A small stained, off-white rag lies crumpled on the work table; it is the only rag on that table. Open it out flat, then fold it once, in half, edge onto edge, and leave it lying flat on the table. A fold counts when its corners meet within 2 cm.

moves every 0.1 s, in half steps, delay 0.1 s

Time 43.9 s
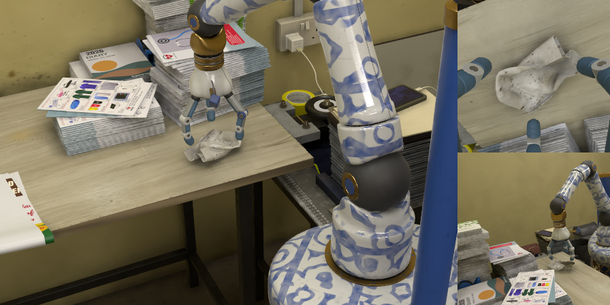C532 R479698593500600500410500543100t500442647i551530647m450528647e532599543

R488480475500538500500
R486482476499538498500
R487482477499534498500
R491486482500526500500
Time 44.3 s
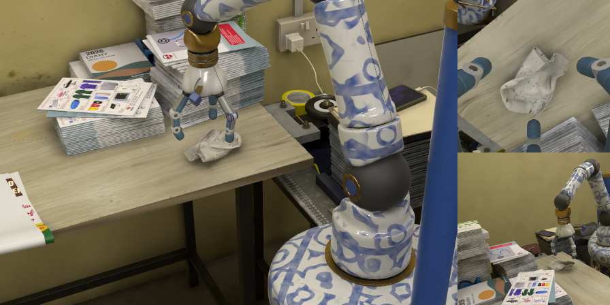C532 R476694588500600500425500566100t500442647i551529647m450529647e531598539

R495490489500518500500
R497496495
hold
hold
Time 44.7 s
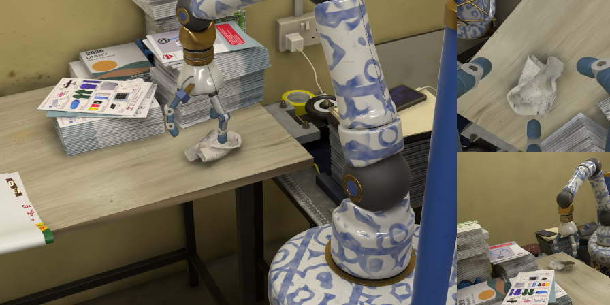C532 R474691585500600499435500576100t500442647i551529647m450529647e531597537

hold
Rt500522500i482489500m518489500
Rt500520502i487492502m513492502
Rt500519502i488493502m513493502
Rt500518501i489494502m512493502
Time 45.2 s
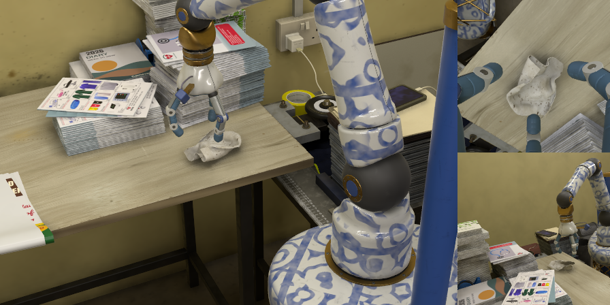C532 R474692585500600499435501576072t500458648i540523648m461522648e531597537

Rt500520498i487493500m513493500
Rt500517498i486492500m514492499
Ri486492498m515492497
Ri487492498m512493498
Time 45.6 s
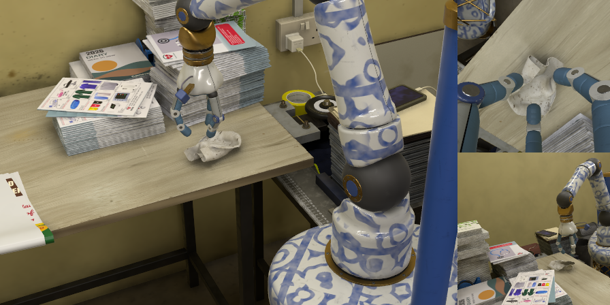C532 R474692585500600499435501576041t500478648i528517649m473516649e531597537

hold
hold
hold
hold
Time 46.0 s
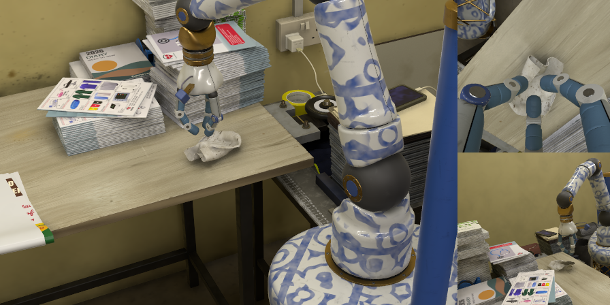C532 R474692585500600499435501576016t500484647i514508647m486508647e531597537

R498510511500506500500
R495522525500512500500
R490538543500520500500
R489550548503522501500
